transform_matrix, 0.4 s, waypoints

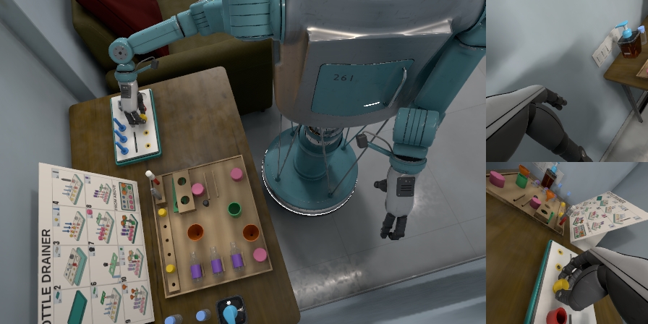R 22 -633 803, 1 1 -100, 99 -16 1, 13, tips 14 33 124, 25 62 125, 5 60 125. L 408 39 975, 0 0 -100, -100 0 0, 96, tips 15 12 123, 21 -106 124, 4 -106 125. Base. Camera 593 -231 1717, -39 -6 -92, 1 100 -7
right matrix: 0.163 0.987 0.015 0.022 0.987 -0.163 0.006 -0.633 0.008 0.013 -1.000 0.803; gripper: 0.013; thumb: 0.014 0.033 0.124; index: 0.025 0.062 0.125; middle: 0.005 0.060 0.125
left matrix: 0.000 -1.000 0.000 0.408 -1.000 0.000 -0.002 0.039 0.002 0.000 -1.000 0.975; gripper: 0.096; thumb: 0.015 0.012 0.123; index: 0.021 -0.106 0.124; middle: 0.004 -0.106 0.125
base: 0.000 0.000 0.000

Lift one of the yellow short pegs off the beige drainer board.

right matrix: 0.163 0.987 0.006 0.021 0.986 -0.163 0.014 -0.632 0.014 0.004 -1.000 0.784; gripper: 0.000; thumb: 0.020 0.070 0.106; index: 0.021 0.043 0.117; middle: 0.005 0.043 0.116
left matrix: 0.000 -1.000 0.000 0.408 -1.000 0.000 0.000 0.037 0.000 0.000 -1.000 0.975
